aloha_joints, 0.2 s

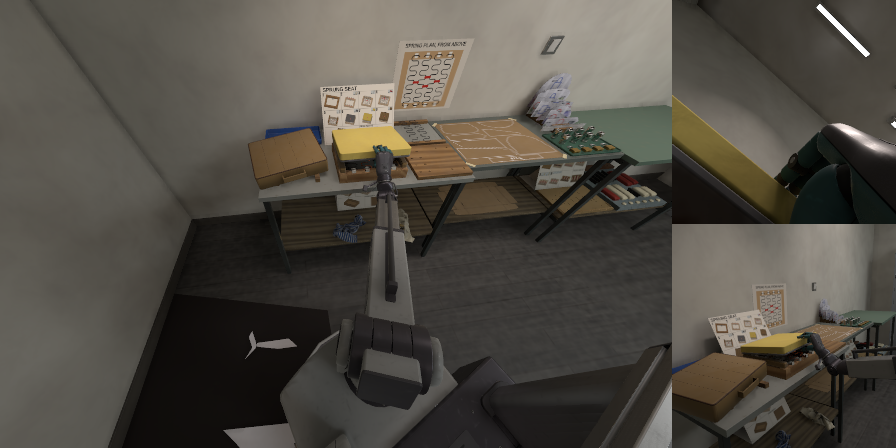R joints 43 73 201 -16 60 20, 711 -505 955, 91 -41 6, -6 3 100, 43, tips 15 -5 122, 23 54 121, 6 52 123, -9 31 78, -18 32 70. Torso joints 533. Base. Camera 20 129 1509, 55 -34 -76, -52 -85 0
[0.742, 1.270, 0.201, -0.282, 1.054, 0.351, 0.46, 0.015, -0.005, 0.122, 0.023, 0.054, 0.121, 0.006, 0.052, 0.123, -0.009, 0.031, 0.078, -0.018, 0.032, 0.070, 0.533, 0.000, 0.000, 0.000]

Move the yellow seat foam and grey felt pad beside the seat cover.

[0.742, 1.271, 0.201, -0.281, 1.056, 0.350, 0.32, 0.015, 0.009, 0.124, 0.022, 0.050, 0.120, 0.006, 0.046, 0.120, -0.009, 0.031, 0.076, -0.017, 0.032, 0.069, 0.533, 0.000, 0.000, 0.000]
